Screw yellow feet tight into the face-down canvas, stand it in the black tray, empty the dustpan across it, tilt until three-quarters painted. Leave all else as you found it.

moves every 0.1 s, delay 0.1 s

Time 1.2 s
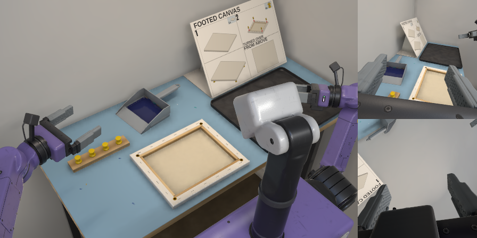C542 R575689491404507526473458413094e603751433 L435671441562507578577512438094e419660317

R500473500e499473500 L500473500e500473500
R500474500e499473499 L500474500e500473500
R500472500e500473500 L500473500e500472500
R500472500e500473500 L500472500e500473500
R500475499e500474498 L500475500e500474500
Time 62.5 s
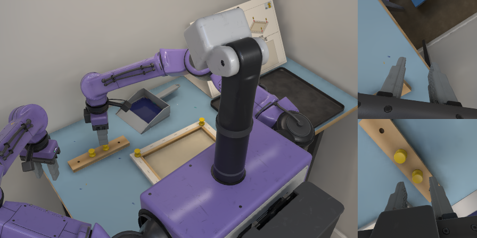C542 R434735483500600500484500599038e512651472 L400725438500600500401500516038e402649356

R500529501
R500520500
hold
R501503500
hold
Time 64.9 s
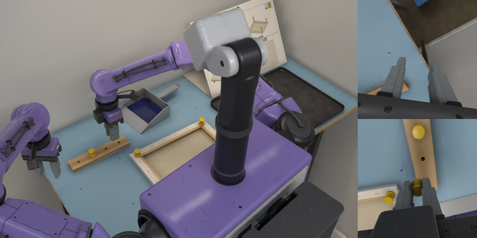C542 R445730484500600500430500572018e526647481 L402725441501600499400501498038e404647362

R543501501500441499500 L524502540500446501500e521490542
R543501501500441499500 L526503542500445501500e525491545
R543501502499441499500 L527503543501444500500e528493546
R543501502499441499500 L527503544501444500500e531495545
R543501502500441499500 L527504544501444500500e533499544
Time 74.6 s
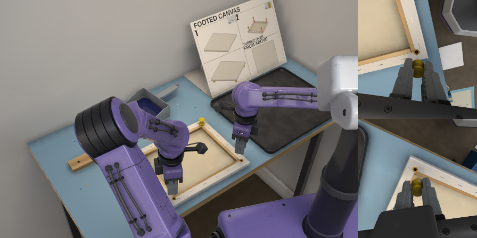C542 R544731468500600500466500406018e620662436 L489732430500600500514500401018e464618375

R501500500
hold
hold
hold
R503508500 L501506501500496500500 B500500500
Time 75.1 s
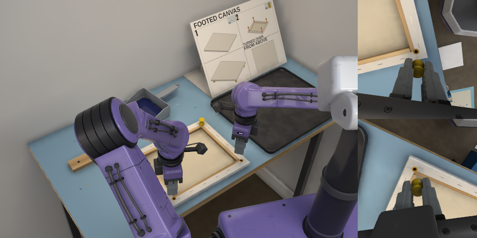C542 R544731467500600500466500406018e620662436 L489732429500600500515500401018e464618375

R505515500 L503513503500492500500
R507522500 L504519503500488500500
R506523501 L504521504500488500500
R505519501 L503518503500490500500
R502514500 L501515502
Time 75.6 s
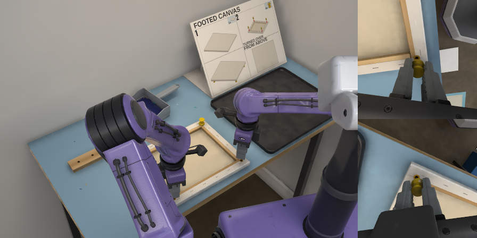C542 R546739468500600500466500406018e621665436 L491739431500600500528500404018e468620381

R501509500 L500511500
R500507500 L500509500
R500505500
hold
L500501500
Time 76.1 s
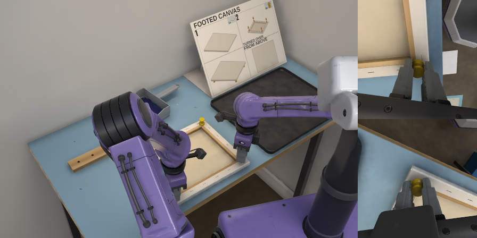C542 R546742468500600501466500406018e621666436 L491742431500600500530500405018e469621383

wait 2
R500502500499524500500e499498500 L500501500500524500500e485508498
R501502500499547500500 L501501500500548500500
R501502499499567500500 L501501500500567500500e463520495
R501502499499573500500e495482498 L501501499500573500500
R501502499500575500500 L501501500499574500500
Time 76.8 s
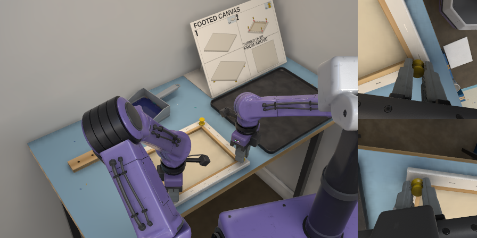C542 R546742468500600500425500434018e620662436 L491742431499600500480500402018e460626382

R501502499500575500500e493483498 L501501500499575500500e467526494
R501502499500575500500 L500501499499575500500
R501502498500575501500 L500501499500575500500e472527494
R501502498500576501500 L500501499499575500500
R500502498500576500500e489481495 L500501499499575500500e477526495
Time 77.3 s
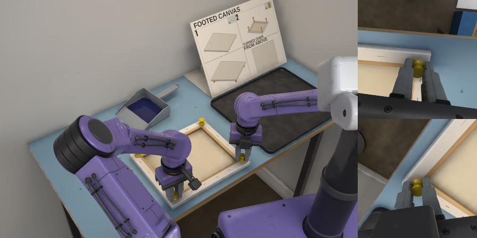C542 R546742468500600500406500534018e616654434 L491742431500600501404500471018e448636379

R500502498500575500500 L500501499500575500500
R500502498500575500500 L499501499500575500500e481525494
R500502498500575500500 L499501499500575500500
R500502499500575500500 L499501499500574500500e486522495
R499502499500575500500 L498501499500574500500
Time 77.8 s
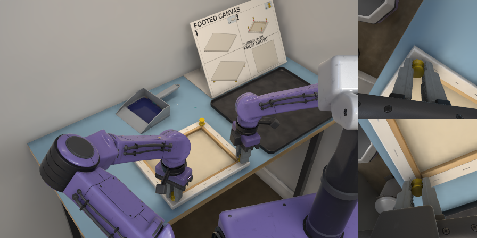C542 R546742467500600500485500599018e610646431 L491742430500600500429500570018e441646377

R499502499500575500500e480483490 L498501500500574500500e489520496
R499502500500575500500 L498501500500575500500
R499502500500575500500 L498501500500575500500e492518497
R499502500500575500500 L498501501500575500500
R499502501500575500500 L499501501500574500500e493518497
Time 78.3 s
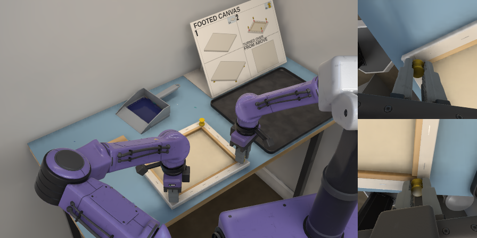C542 R546742467500600500580500561018e601638427 L491742430501600500527500596018e437653376

R499502501500575500500 L499501501500574500500
R500502501500575500500 L499501501500574500500
R500502502500575500500e476492486 L499501502500575500500e495515498
R500502502500571500500 L499501502500571500500
R500502502500551500500 L500501502500551500500
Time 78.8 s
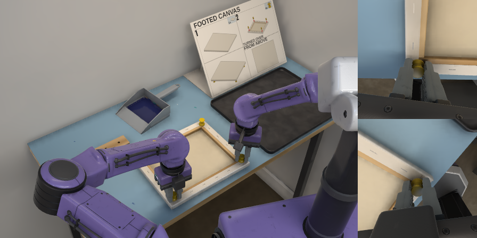C542 R546742467500600500591500459018e591634421 L491742430500600499597500523018e435659375

R500502502500528500500 L500501501500528500500
hold
hold
hold
hold
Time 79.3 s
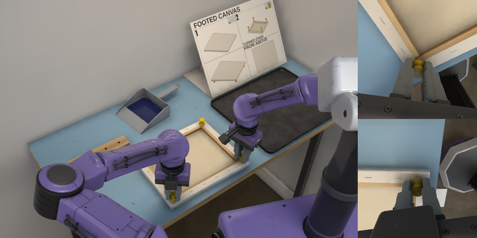C542 R546742467500600500572500431018e589633419 L490742430500600500599500488018e434660375

R500501501
hold
hold
hold
R500500501500500500500
hold
hold
hold
R500500500500500500513 L500501501500500500513
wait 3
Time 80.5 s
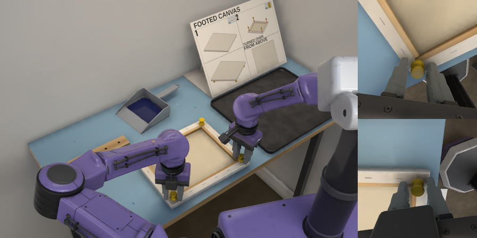C542 R546742467500600500572500431031e589633419 L490742431500600500599500488031e434660375

R500500500500495500500 L500499500500494500500
R500501500500474500500 L500500499500473500500
R500502500500452500500 L500500500500450500500e502492501
R501502500500435500500 L501500500500433500500
R501501500500428500500 L501500500500426500500
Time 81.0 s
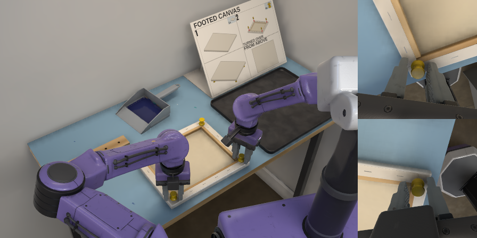C542 R546742467500600499590500457031e592635422 L490742431500600500598500522031e435658375

R501500500500427500500e526511516 L500499500500424500500e506485501
R500500500500426500500 L500500500500423500500
R500500500500427501500 L500500500500423500500e507485503
R500500501500427501500 L501500500500423500500
R501500500500427500500 L501500500499423500500e508484504
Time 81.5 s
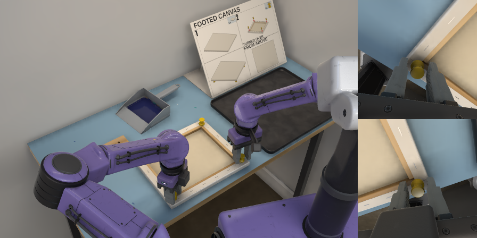C542 R546742467500600500582500557031e603640428 L491742431501600500526499597031e438651376

R500500500500427500500 L501499500499423500500
R500500500501427500500e521519511 L500499500499423500500e510483504
R500500500500427500500 L500500500500424501500
R500500500500427500500 L500500499500424500500e513480504
R501500500500427500500 L500500499500424500500
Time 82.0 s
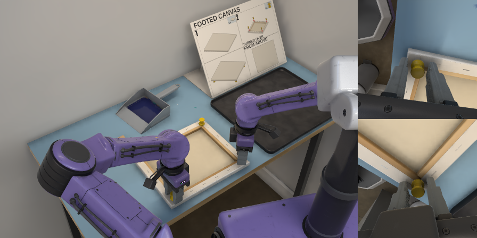C542 R546742467500600500491500600031e611647432 L491742431500600500426500567031e443643378

R501500500500426500500e516521508 L500499499500423500500e516478504
R500500500500426500500 L500500500500423500500
R500500500500426500500 L500500500500423500500e522477506
R500500501500427501500 L500500500500423500500
R500500500500427501500e512521504 L500499500500423500500e527476506
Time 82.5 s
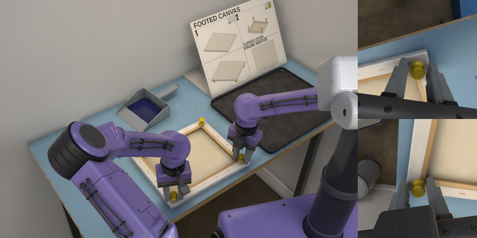C542 R546742467500600500409501541031e616656435 L491742431500600501407500464031e451633380

R500500500500427501500 L500499500500424500500
R500500499500427500500e510521503 L500499500500424500500e532478506
R500500500500432500500 L500500500500429500500
R500500500500452500500 L500500500500450500500
hold
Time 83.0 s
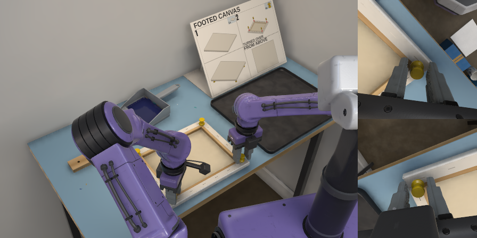C542 R546742467500600500417500444031e620663436 L491742431500600500487500401031e464624382

L499500500500492500500
hold
hold
R500500500500500500469 L500500500500500500469
hold
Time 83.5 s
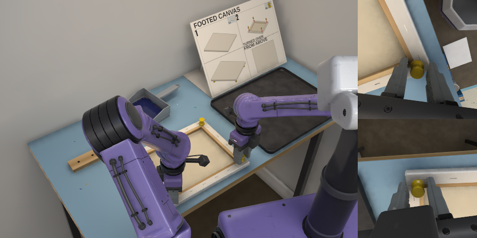C542 R546742467500600500426500433029e620664436 L491742431500600500501500400031e465624383

hold
hold
hold
R500500500500515500500 L501500499500515500500e490505498
R500500500500537500500 L501500499500538500500
R500500500500558500500e496486498 L501500499500559500500e469519494
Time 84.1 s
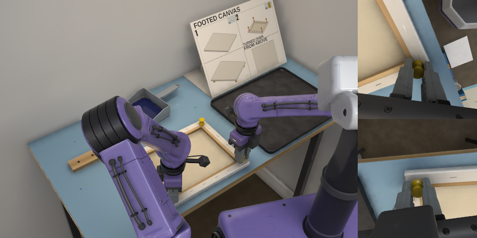C542 R546742468500600500417500444018e620663436 L491742431500600500487500401018e463625382

R500500500501569500500 L500500500500570500500
R500500500500573500500e493483497 L499500500500574500500e467525493
R500500500500573500500 L499500500500575500500
R500500500500574500500 L500500500500575500500e472526494
R501500500500573500500e488480495 L500500500500574500500
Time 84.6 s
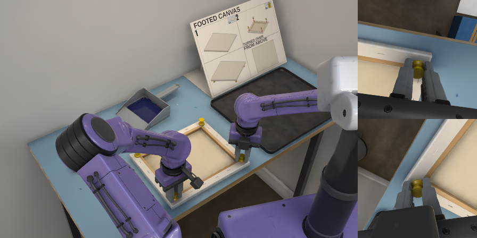C542 R546742467500600500409500541018e616655435 L491742431500600501408500461018e450634380

R501500500500574500500 L500500500500574500500
R500500500500573500500e486481494 L500500500500574500500e481524495
R501500500500574499500 L500500500500574500500
R501500500500573499500e484482492 L500500500500574500500e484522495
R501500500500573500500 L500500500500574500500
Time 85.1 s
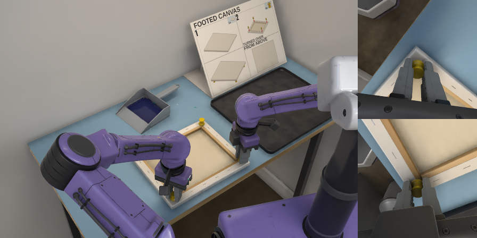C542 R546742467500600500491500600018e610646432 L491742431500600501421500562018e442644378

R501500500500573500500 L500500500500575500500e488521496
R501500500500574500500 L500500500500575500500
R500500500500574500500 L500500500500575500500e490519496
R500500500500574500500 L500500500500574500500
R500500500500573500500e478487488 L500500500500574500500e492518497
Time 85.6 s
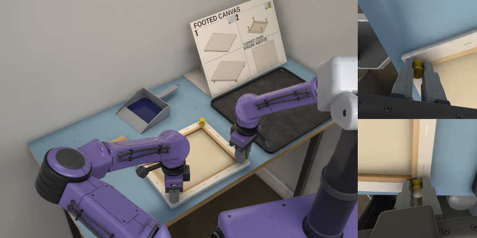C542 R546742467500600500582500557018e602639427 L491742431500600500516500599018e438652376

R500500500500573500500 L500500500500574500500
R500500500499573500500 L500500500500575500500
R500500500500573500500 L500500500500575500500e495516498
R500500500500573500500 L500500500500575500500
R500500500500573500500 L500500500500575500500
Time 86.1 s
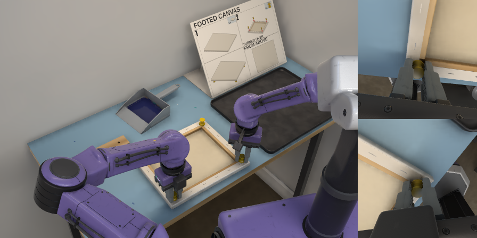C542 R546742467500600500590500457018e592634421 L491743431500600500594500533018e435658375

R500500500500573500500 L500500500500574500500e496514498
R500500501500559500500 L500500500500560500500
R500500501500536500500 L501499500500537500500
hold
hold
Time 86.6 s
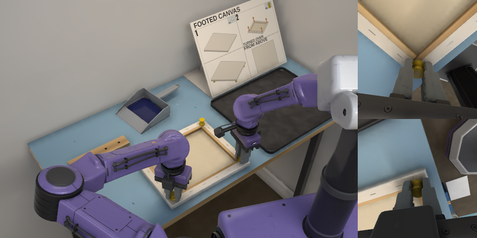C542 R546742467500600500538500408018e584633417 L491743431500600500592500460018e434662375

L500500500
hold
R500500499500500500513 L500500500500500500513
hold
hold
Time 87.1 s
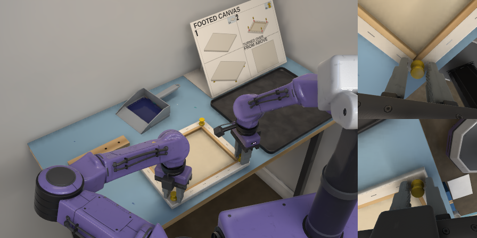C542 R546742467500600500538500407031e584633417 L491743431500600500592500460031e434662375

hold
R500500500500495500500 L500500500500494500500
R500500500500475500500e511502507 L500500500500474500500
R500500500500453500500 L500500500500451500500
R500500500500436500500 L500500500500434500500
R501500500500430500500 L501499500500428500500e504487502
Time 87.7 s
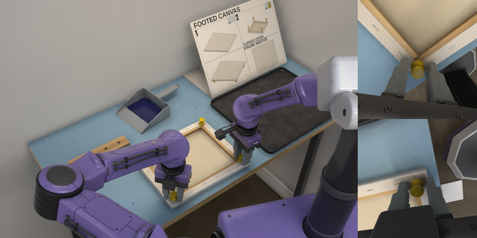C542 R546742467500600500565500424031e589633419 L491743431500600500600500491031e435660375

R500500500500429500500 L500499500500426500500
R500500500500429500500e526510516 L500499499500426500500e504488502
R500500500500428500500 L500500500500426500500
R500500500500428500500 L500500500500426500500e506486503
R500500500500428500500 L501500500500426500500
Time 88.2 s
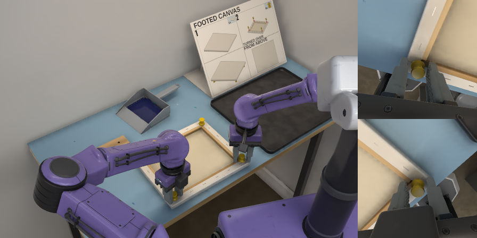C542 R546743467500600500599500516031e599637426 L491742430501600500557500582031e437654376

R500500500500429500500 L500500500499425500500e507485503
R500500500500429500500 L500500500499426500500
R500500500500429500500e523518512 L500500500499426500500e509484504
R500499501500428500500 L500499500500426501500
R501500500500428500500 L500499500500425501500e511481504
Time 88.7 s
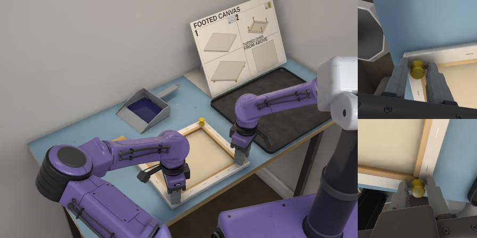C542 R546743467500600500537500593031e608644431 L491743431501600500455500590031e440647377

R500500500500428500500 L500499500500425500500
R500500500500429500500e517521508 L500500500500426500500e514481504
R500500500500429500500 L500500500500426500500
R500500500500429500500 L500500500500426500500e519478505
R500500500500428500500 L500500500500426500500
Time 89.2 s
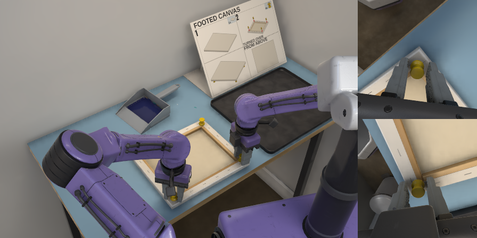C542 R546742467500600500440500580031e614652434 L491743431500600500400500504031e447638379

R500500500500428501500e513520505 L500500499500426500500e522477505
R500500500500428501500 L500500499500426500500
R500500500500428500500e511521504 L500499500500426500500e527477506
R500500500500428500500 L500499500500426500500
R501500500500434500500 L500499500500431500500e529480505
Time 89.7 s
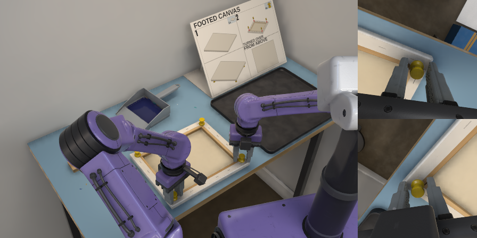C542 R546742467500600500401500489031e619660436 L491742431500600500448500415031e458628381

R500500500500454500500 L499500500500451500500
R500500500500476500500
hold
R500500500500498500500
hold
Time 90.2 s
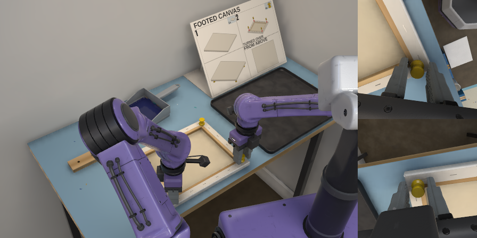C542 R546742468500600500419500442031e620663436 L491742431500600500499500400031e463625382

hold
hold
hold
R500500500500500500469 L500500500500500500469
hold
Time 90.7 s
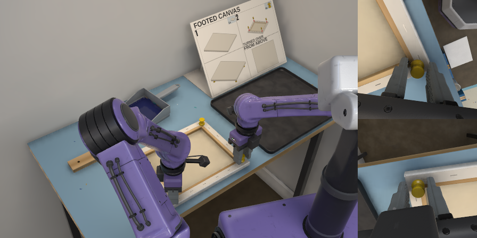C542 R546742467500600500419500441031e620663436 L491742431500600500499500400031e463625382

hold
R500500500
R500500500500506500500 L500500500500505500500
R500500500500526500500 L501500499500526500500
R500500500500547500500e496489499 L501500499500549500500e477515496
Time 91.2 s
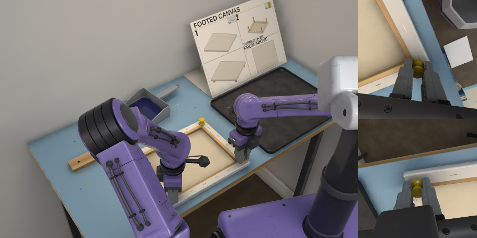C542 R546742467500600500415500448018e620662436 L491742431500600500492500400018e462625382

R500500500500564500500 L501500500500566500500
R500500500500570500500e493484497 L500500500500573500500e467525494
R500500500500572500500 L499500500500574500500
R500500500500572500500e491482496 L499500500500574500500e471526493
R500500500500572500500 L500500500500574500500
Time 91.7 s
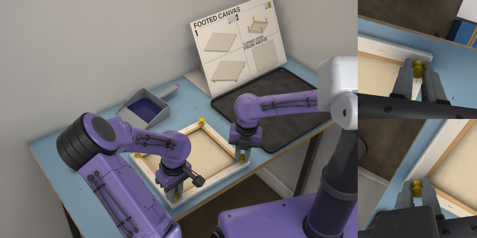C542 R546742467500600500408500540018e616655435 L491743431500600500412500453018e450634380

R500500500500572500500 L500500500500574500500e476526493
R500500500500572500500 L500500500500575500500
R501500500500572500500e486481493 L500500500500575500500
R501500500500572499500 L500500500500575500500
R501500500500572499500e484482492 L500500500500574500500e485522495
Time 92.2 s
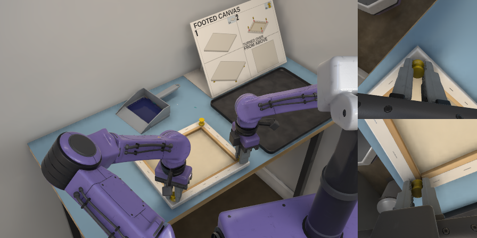C542 R546743467500600500487500599018e611647432 L491743431500600500416500555018e442644378

R501500500500572499500 L500500500500574500500
R501500500500572500500 L499500500500574500500
R501500501500572500500e480483489 L500500500500574500500e490518496
R501500500500572500500 L500500500500575500500
R501500500500572500500 L500500499500575500500e492518496
